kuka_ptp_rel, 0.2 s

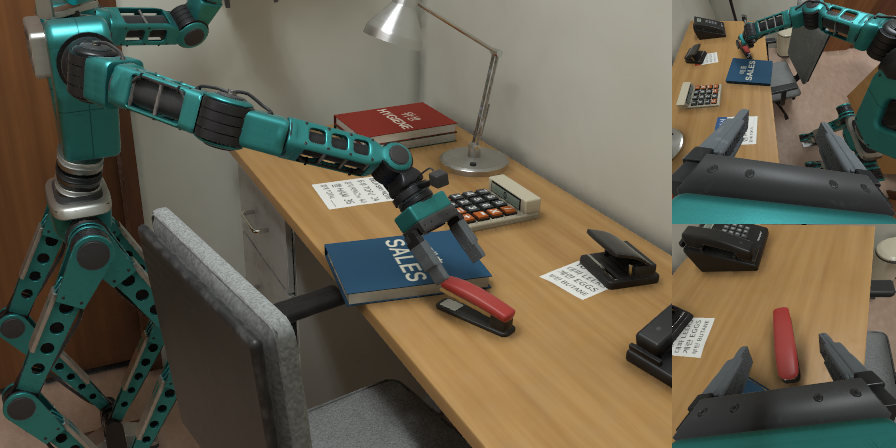R joints 79 59 -101 51 -130 52 81, 555 -671 833, 30 -65 -70, -91 -42 0, 94. L joints 76 18 -26 90 104 -106 149, 425 37 1170, -15 -75 -64, -96 26 -7, 94. Torso joints 145. Camera -98 -1781 1522, 33 84 -43, 93 -37 -2

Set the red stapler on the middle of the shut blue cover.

R: PTP_REL {A1 -3.30, A2 -3.64, A3 0.55, A4 -8.14, A5 2.25, A6 -4.49, A7 -2.35}
L: PTP_REL {A1 -0.03, A2 0.07, A3 0.07, A4 0.18, A5 0.07, A6 0.00, A7 0.09}
